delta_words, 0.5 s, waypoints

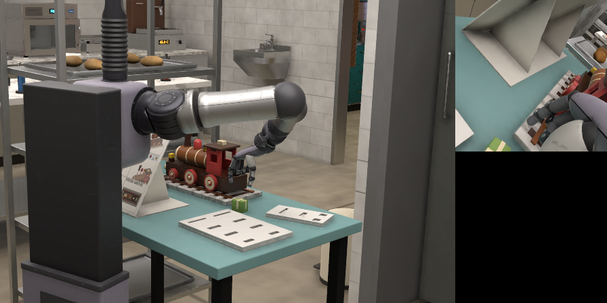R 49 527 1934, -13 97 -19, -81 1 59, 34, tips 13 7 105, 13 72 106, 5 36 62, -9 34 55. Base. Camera 615, 1 22 97, 100 -2 0

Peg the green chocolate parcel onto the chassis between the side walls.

R down 49 near 8 tipnear 1 ccw 4 tipleft 1 close 1t500500500i500499500m500500499r500500500 B500500500
